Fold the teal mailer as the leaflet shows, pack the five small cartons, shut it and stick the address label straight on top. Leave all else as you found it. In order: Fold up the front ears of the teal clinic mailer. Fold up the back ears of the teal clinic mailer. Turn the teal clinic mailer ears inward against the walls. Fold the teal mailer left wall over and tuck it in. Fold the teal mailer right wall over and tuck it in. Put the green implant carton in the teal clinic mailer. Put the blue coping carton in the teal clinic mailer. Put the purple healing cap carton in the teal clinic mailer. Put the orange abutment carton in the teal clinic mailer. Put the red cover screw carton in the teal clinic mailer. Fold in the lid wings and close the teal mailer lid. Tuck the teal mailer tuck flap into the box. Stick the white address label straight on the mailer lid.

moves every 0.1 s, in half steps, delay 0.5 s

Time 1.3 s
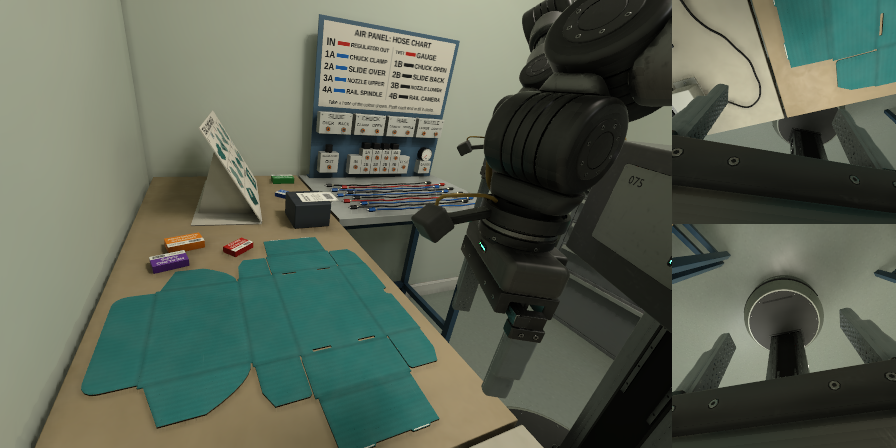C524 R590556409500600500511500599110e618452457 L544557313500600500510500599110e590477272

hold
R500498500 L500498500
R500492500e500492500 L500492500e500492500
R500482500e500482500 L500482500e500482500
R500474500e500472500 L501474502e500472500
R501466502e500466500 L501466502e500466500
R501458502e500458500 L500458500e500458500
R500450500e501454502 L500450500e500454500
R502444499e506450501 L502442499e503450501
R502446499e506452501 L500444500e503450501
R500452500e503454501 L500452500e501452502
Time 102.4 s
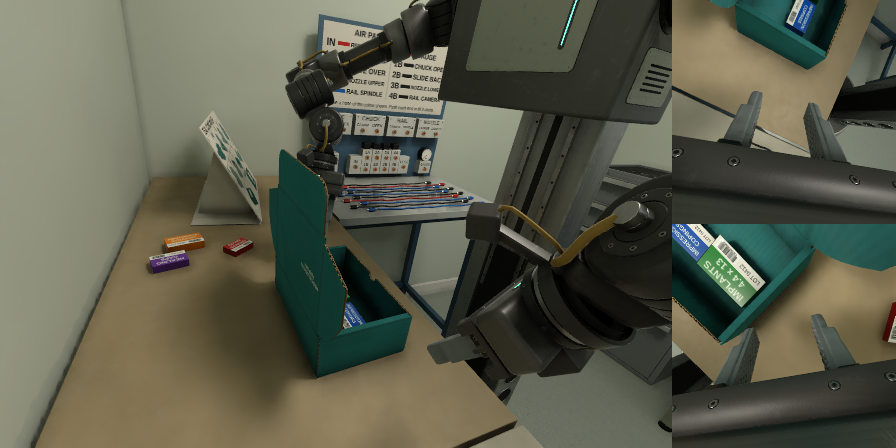C524 R487570404489593465402496519056e481496491 L538558313475582552579486560045e606467262

R371502452492536503500e485500435
R373502448492534503500e485498421
R374504445492534503500e486498408
R375506444492534503500e491500397
R394528451492530503500e500508396
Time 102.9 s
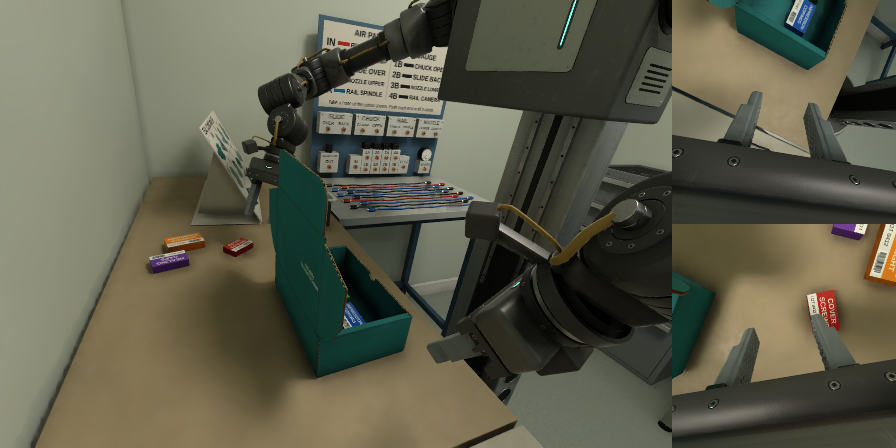C524 R455570409476590465414496550056e480494493 L538558313475582552579486560045e606467262

R424564462495522503500
R459574479499512503500
R485546488
R497512495
R502500499498500501500
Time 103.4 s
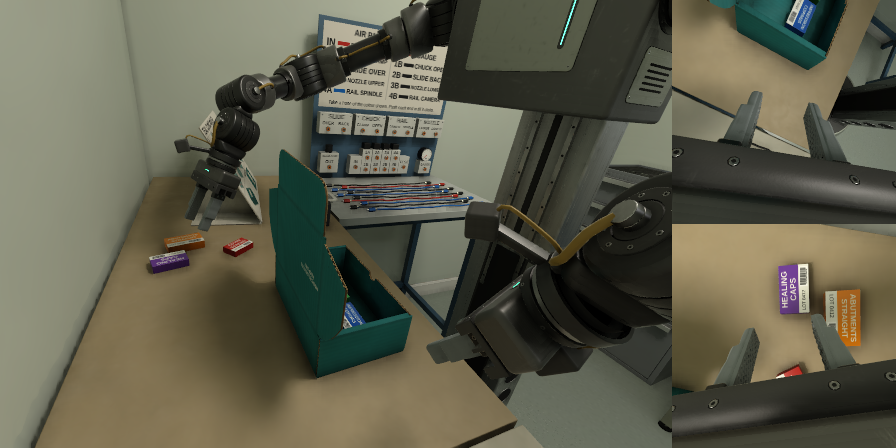C524 R422573396464587467433500575056e477494470 L538558313475582552579486560045e606467262

R503500501
hold
R501502497
R501508494500504500500
R502516492500508500500
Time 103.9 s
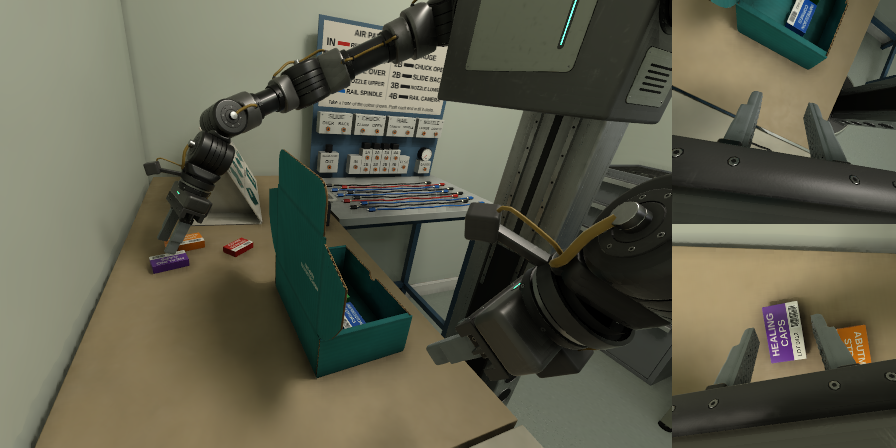C524 R416583393461587469438500578056e480498459 L538558313475582552579486560045e606467262

R501534494
R501546497
R500544500
R500530500500500500482
hold
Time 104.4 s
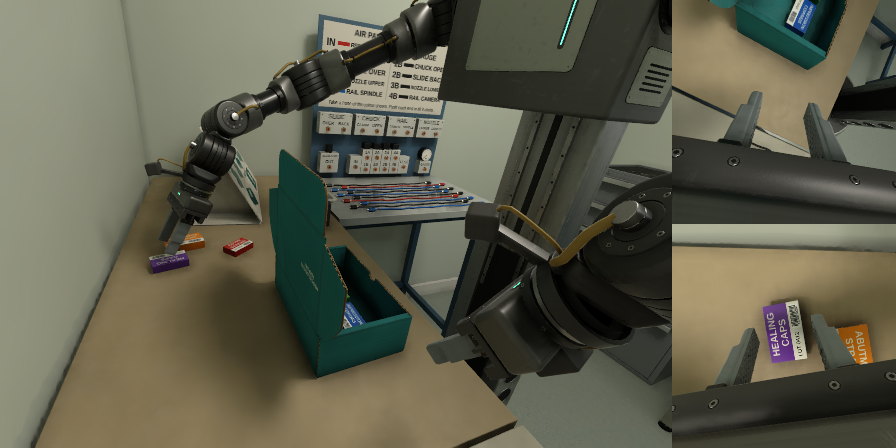C524 R416584392460587469440500580056e481499458 L538558313475582552579486560045e606467262

hold
hold
hold
hold
R500498500
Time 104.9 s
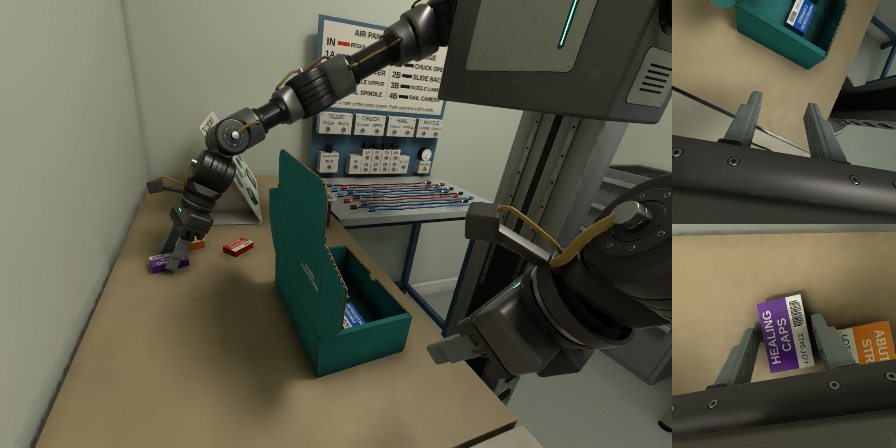C524 R416593392460587470440500580055e485503451 L538558313475582552579486560045e606467262

R500482500
R500460500
R501422502
R511396505500498500500e463456571
R541402518500488500500
R578428534500478500500
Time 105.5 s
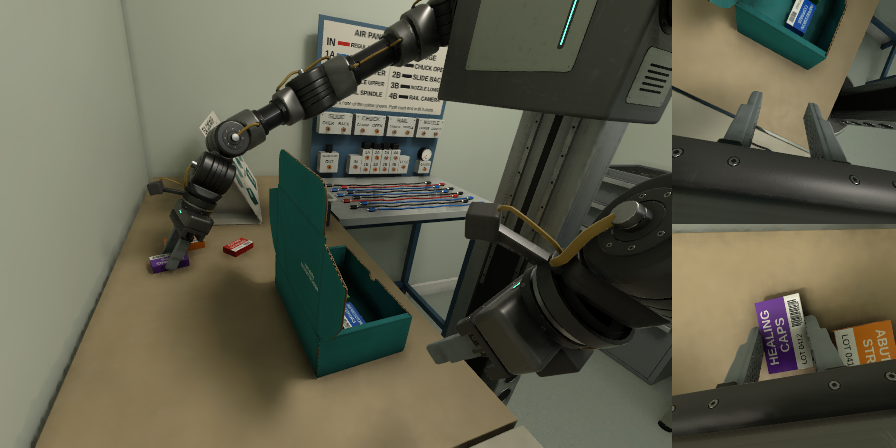C524 R416592392460587470440500580043e484502452 L538558313475582552579486560045e606467262

R606464547502470499500
R618486550501466497500
R623500550501464497500e517502600
R627504549499464498500e521500595
R628504544499464498500e521498585
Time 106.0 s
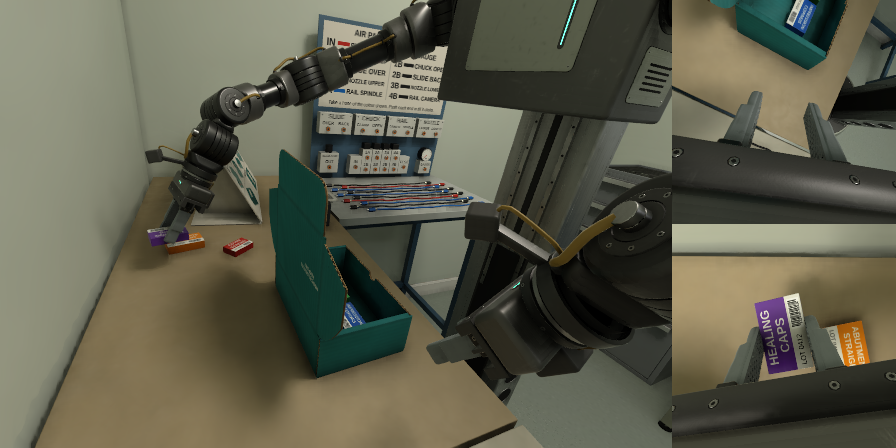C524 R424572395461586468435500576043e478495472 L537558313475582552579486560045e606467262

R632504539499464498500
R634504520501462497500
R635504500502460499500
R629504469500458500500
R621504443499456498500
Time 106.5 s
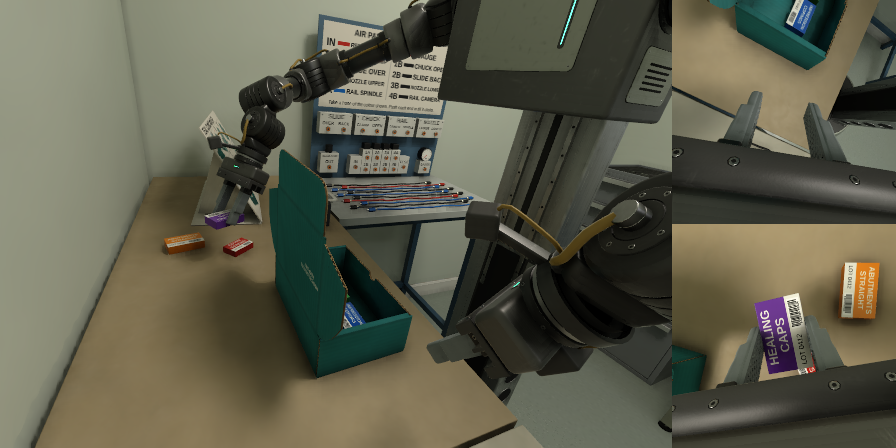C524 R453570406472586458416500555043e482495496 L537558313475582552579486560045e606467262

R608502417499454498500e489522423
R592500404502454499500
R577500392500454500500
R570500385500454500500
R564500384500454500500
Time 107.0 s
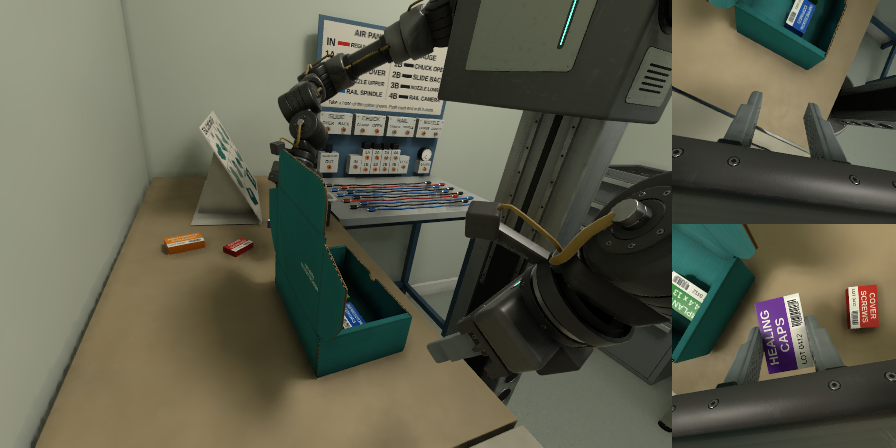C524 R482570406486586452404500528043e485500499 L538558314475582552579486560045e606467262

R561498384500454500500
R561500384500454500500e508490365
R555500393500458500500
R537498429500472500500
hold
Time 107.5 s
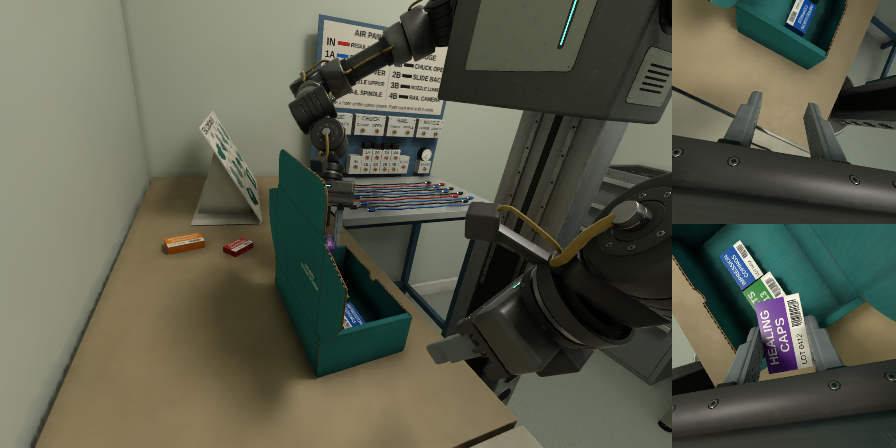C524 R504570378508587450401500485043e483504472 L537558313475582552579486560045e606467262

hold
hold
hold
hold
R501544497
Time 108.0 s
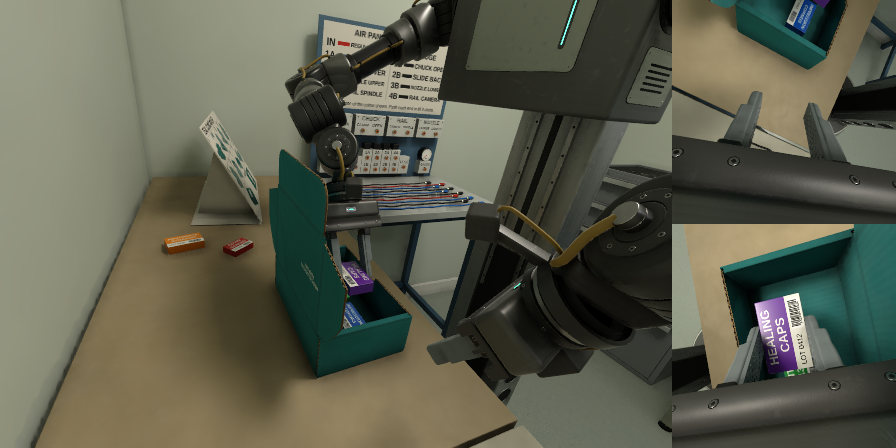C524 R515571356521587455410500457043e485502447 L538558313475582552579486560045e606467262

R500584500
R499594503
R495572503498500501510
R497540502
hold
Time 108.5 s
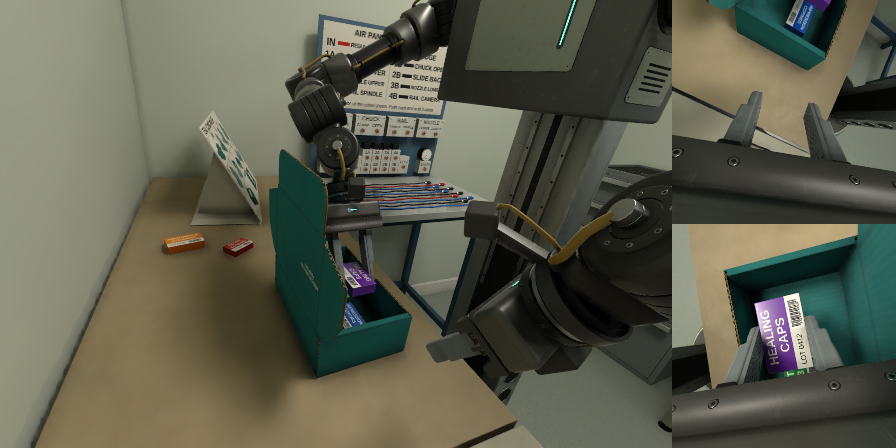C524 R514573357521587455410500457043e485503447 L538558313475582552579486560045e606467262

hold
R500492500
R499448503
R494402509500504500500e462452511
R478396539502516499500
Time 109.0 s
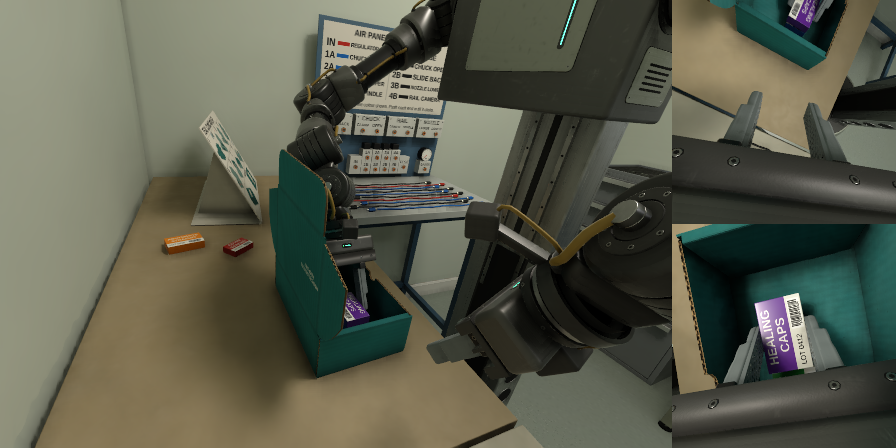C524 R514588357522586455410500457053e491510447 L537558313475582552579486560045e606467262

R461424575504530499500
R446462606504540499500
R437486622503546498519
R436502630503548498500
R432504628504550499500e499488631
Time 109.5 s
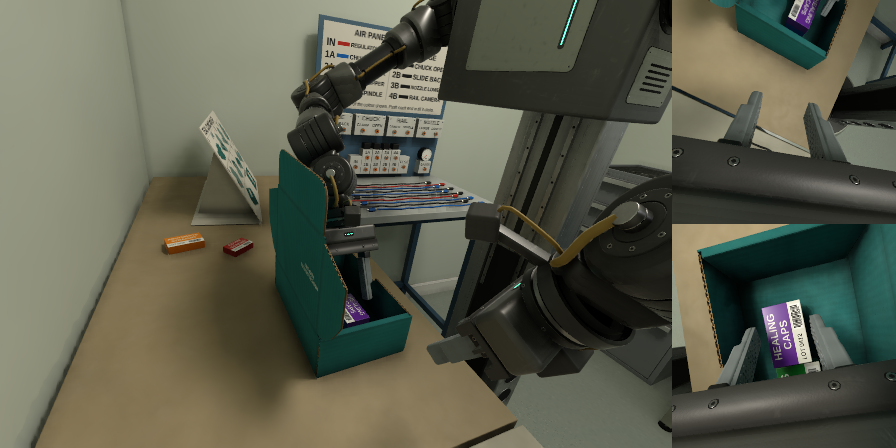C524 R513575358520586454409500459053e485503451 L538558313475582552579486560045e606467262

R429504620504548499500e504480620
R418504611504548499500e508476608
R400504594503548498500e510474590
R381506578504546499500
R369506557504544499500
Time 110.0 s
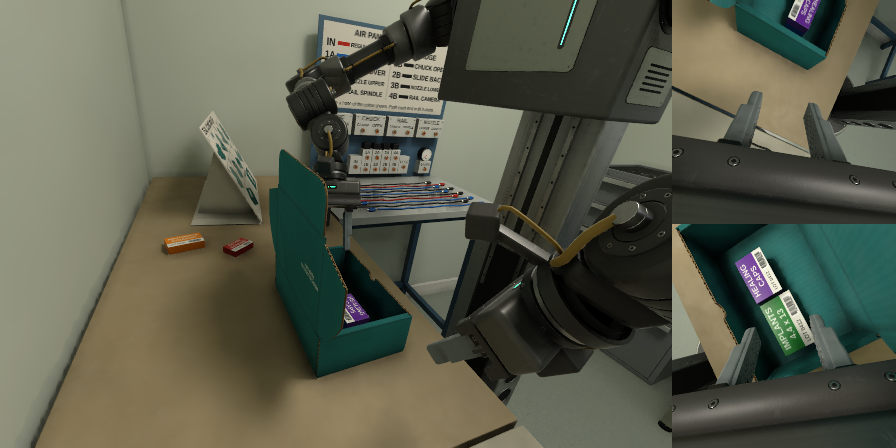C524 R498569388502588452400501498072e482501481 L537558314475582552579486560045e606467262

R363506540504542499500
R361504519504540499500
R361504505504538499500
R362504499503538501500e479490447
R357504500503538501500e476486436
